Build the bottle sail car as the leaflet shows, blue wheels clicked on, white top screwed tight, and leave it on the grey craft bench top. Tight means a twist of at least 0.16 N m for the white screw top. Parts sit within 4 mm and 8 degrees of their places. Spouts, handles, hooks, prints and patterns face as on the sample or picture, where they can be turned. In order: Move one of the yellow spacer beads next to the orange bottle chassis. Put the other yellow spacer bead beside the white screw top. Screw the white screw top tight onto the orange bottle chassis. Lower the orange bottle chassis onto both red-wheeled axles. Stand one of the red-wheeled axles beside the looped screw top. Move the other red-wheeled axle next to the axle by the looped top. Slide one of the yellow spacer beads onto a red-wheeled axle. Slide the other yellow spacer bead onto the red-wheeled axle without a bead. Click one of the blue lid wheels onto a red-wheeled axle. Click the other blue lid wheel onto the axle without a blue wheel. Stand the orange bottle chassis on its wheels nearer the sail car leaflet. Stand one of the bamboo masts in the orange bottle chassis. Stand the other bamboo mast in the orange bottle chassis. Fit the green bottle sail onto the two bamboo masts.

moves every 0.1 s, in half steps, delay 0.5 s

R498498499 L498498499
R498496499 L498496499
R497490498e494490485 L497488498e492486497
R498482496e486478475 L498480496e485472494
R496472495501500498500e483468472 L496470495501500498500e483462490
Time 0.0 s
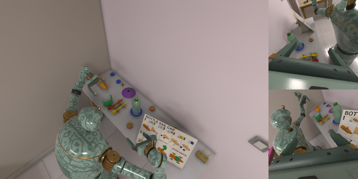C550 R498724344446540574584532544110e530773291 L426737448560545434420542456110e357774476

R495464496e484460475 L497464498e484456488
R497456498e483452472 L498458499e484446488
R497450498e481442468 L498450499e488442489
R500448497e481442468 L497448498e493444490
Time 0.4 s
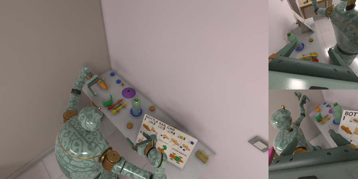C550 R498722344446540574584532544110e530772289 L426735448560545434420542456110e357773476

R500454497e484448475 L498452499e494448488
R498458499e486454482 L498458499e491452486
R500456500e486450482 L498456499e491448486
R500454500e484448481 L498456499e490446487
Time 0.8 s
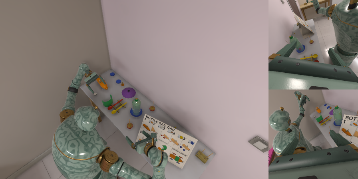C550 R497714343446540574584531544110e526763283 L425727447560545434421542456110e353764473

R498456499e486450482 L500456500e492448487
R498454499e488448483 L500454500e492448487
R500456500e488452486 L498458499e492450487
R500456500e488452486 L498458499e492450487
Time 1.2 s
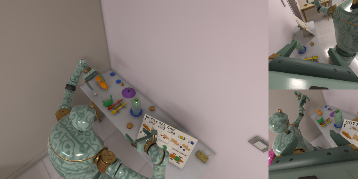C550 R497705343446540574584531544110e523751278 L425718447560545434420542456110e352752471

R500454500e488450486 L500454500e494446488
R498456499e490452487 L500456500e494448488
R500456500e490452490 L500456500e494448488
R500454500e492452491 L500454500e494448488
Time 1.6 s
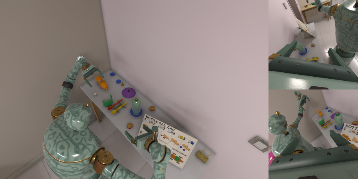C550 R497694343446540574584531544110e520740274 L425707447560545434420542456110e350741468

R500456500e492454494 L501456498e496450489
R500458500e494456495 L501458498e496450489
R500456500e494456495 L500458500e496450489
R500456500e494454495 L499456502e496450489
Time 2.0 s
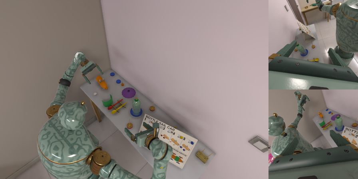C550 R497685343446540574584531544110e517729272 L425698447560545434420542456110e349730466

R500456500e494454495 L498456499e496450489
R500456500e494454495 L500456500e496448489
R500454500e495452496 L500454500e497446490
R500458500e495456496 L500458500e497450490
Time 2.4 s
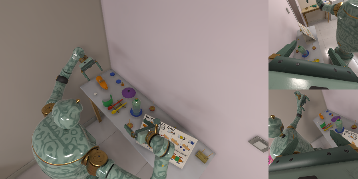C550 R497676343446540574584531544110e516719270 L425689447560545434420542456110e348719463

R500456500e494456498 L500458500e497450490
R502456501e495454496 L500456500e497448490
R500456500e494452495 L500456500e496448492
R500462500e493458492 L500464500e496454492
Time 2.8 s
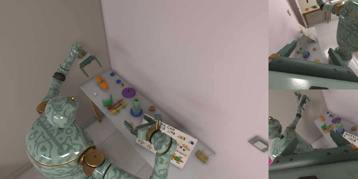C550 R497667343446540574584531544110e514709270 L425680447560545434420542456110e347708461

R500470500e490462487 L500470503e495460494
R502480501e493472490 L502480501e496470495
R502488501e496484495 L500490500e497484498
R500494500499500502500
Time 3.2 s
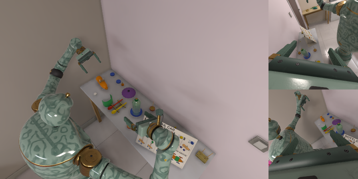C550 R498658344446540574584531544110e513699269 L426671447560545434420542457110e347697459

R500498500
L500496500
hold
hold
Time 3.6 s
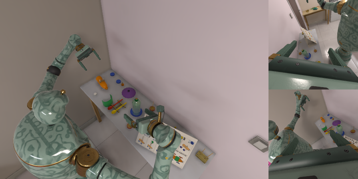C550 R498652344446540574584531544110e512691267 L426665448560545434420542457110e346688457

hold
B502497499
B506492498
B510487497
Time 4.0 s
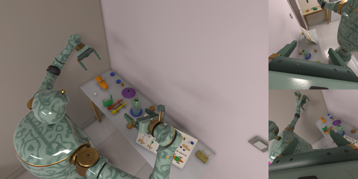C550 R498652344446540574584532544110e512691267 L426665448560545434421542456110e345688457

B513483496
B516479495
B519476495
B521473494
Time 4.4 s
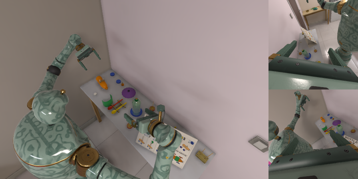C550 R498651344446540574584532544110e512691267 L426665448560545434421542457110e346688457

B524469493
B526466492
B527464491
B528462491
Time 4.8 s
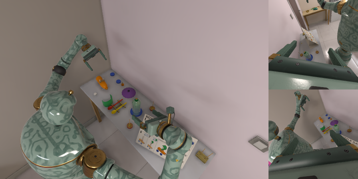C550 R509652342447540575585532543110e520691265 L438665447559545433420542458110e356688457

B529461491
B529461491
B529462491
B529462491
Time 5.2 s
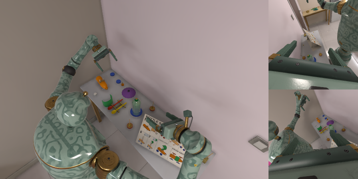C550 R526652338449540576585532541110e535691261 L458665444558545432419542459110e375688457

B528463491
B527465492
B525467493
B523470493
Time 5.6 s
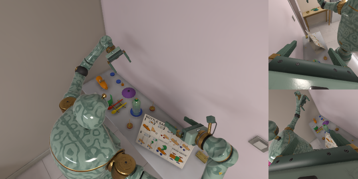C550 R547652332451540577587532539110e553690255 L481665440556545430418542461110e398688455

B520474493
B517478494
B514481496
B511485497
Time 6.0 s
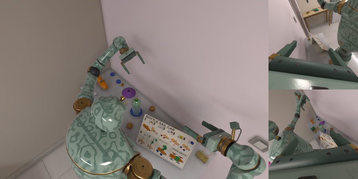C550 R566652327453540579587532536110e571690250 L503665436554545429417542464110e421688453

B508489498
B505494498
hold
hold
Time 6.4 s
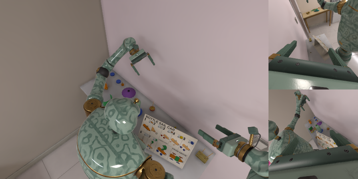C550 R580652322454540579588532535110e584691245 L519665433553545428416542465110e438688451

hold
hold
hold
hold
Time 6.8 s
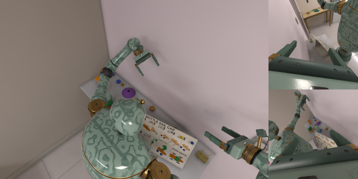C550 R585652321455540580588532534110e589691243 L525665432552545428416542466110e445688450

hold
hold
R500508500e501508498 L500508500e499508502
R502526501e501522498 L502526501e498524503
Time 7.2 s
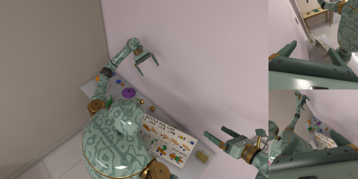C550 R584652321455540580588532534110e589690243 L524665432552545428416542466110e445688451

R503542502e498534492 L502544501e497540505
R502548501e493536484 L502548501e494544506
R498546499e495536488 L500546500e496544507
R498538499e500536496 L498536499e500540507
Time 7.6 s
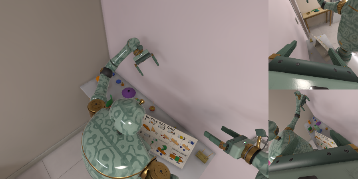C550 R584652321455540580588532534110e589690243 L524665432552545428416542466110e445688451

R498534499e503536499 L498534499e500540507
R497528498e505536503 L497528498e502536508
R495516497e508528510 L495514497e503526506
hold
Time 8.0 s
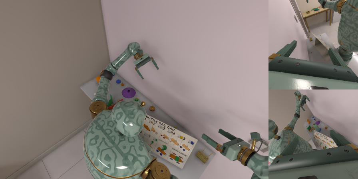C550 R585661321455540580588532534110e588697241 L525674432552545428416542465110e444695452

R498498496
hold
hold
L500500500
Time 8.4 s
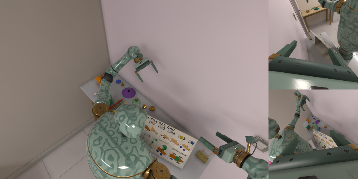C550 R584668321455540580588532534110e589704240 L524681432552545428416542466110e444703453

L501498498
L501494494499502497500
L505490487498504492500e502498501
L509484480496506486500e502496501
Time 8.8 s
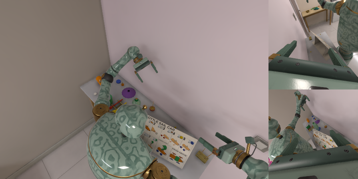C550 R584668320455540580588532534110e589706241 L524681432552545428416542466110e445705453

L513476475496508484500e504496500
L515468467493510480500e503494499
L517460459489510475500e504492500
L519450453485510470500e504492500
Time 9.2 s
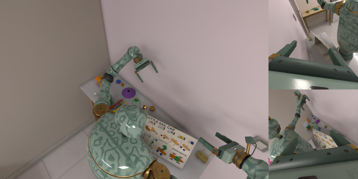C550 R584668321455540580588532534110e589706241 L524680431552544427416543466110e445705453

L520444451482510468500e503496499
L521436449477508468500e507490500
L521430452472506469500e507490500
L522424455465502472500e503490499
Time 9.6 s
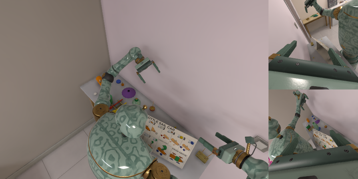C550 R584668321455540580588532534110e590706241 L527675425553534422421553470110e446704454

L526420464460498474500e505488499
L530422473457494479500e505488499
L534428485453490486500e505490499
L545440499449484496500e505488499
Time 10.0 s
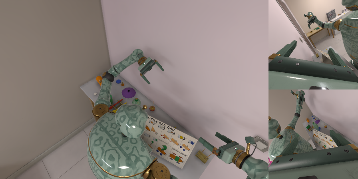C550 R584668321455540580588532534110e590706241 L532662415552511415432565466110e447702453

L555454509450478505500e505488499
L564474517451474515500e505488499
L573498522453472524500e508486498
L583528521459470534500e511484497
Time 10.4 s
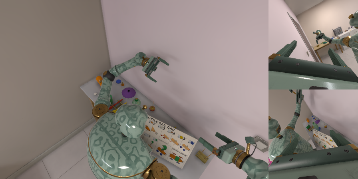C550 R584668321455540580588532534110e589706241 L538646407553478418443563446110e448699453

L588560512466472545500e516482496
L588590496476474553500
L584618480483478560500e533478492
L575642460494482566500e538476490
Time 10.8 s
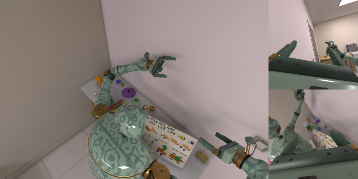C550 R584668321455540580588532534110e589706241 L550638410566456440451536420110e450696453

L560660445503488569500e545468487
L539666435511492572500e547464479
R498498499 L516664433518498568500e552464475
L494660436523502567500e550466474
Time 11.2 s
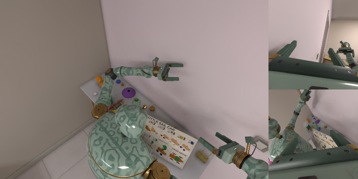C550 R584668321455540580588532534110e589706241 L566649411586467461460505408110e454692452

L478650443525504564500
L466632455525506556500
L459610467523506548500
L457590475521506543500
